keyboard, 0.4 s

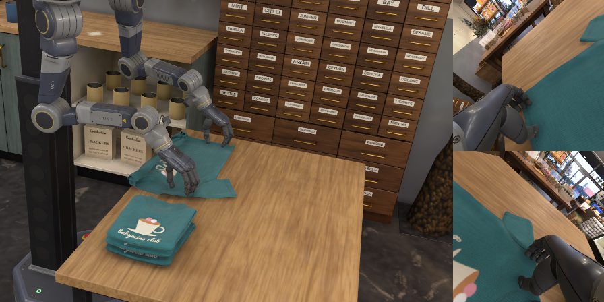R -64 822 1397, 1 100 0, 97 -1 -25, 42, tips 15 18 124, 21 75 126, 4 75 126, -13 76 122, -27 77 110. L 36 822 1735, 1 100 0, -97 1 26, 42, tips 15 -19 124, 21 -75 125, 4 -76 125, -13 -76 122, -27 -77 110. Base. Camera 1642, 4 44 90, 100 -9 0

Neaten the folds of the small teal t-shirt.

R> a1 f7 L> f3 w1 x1
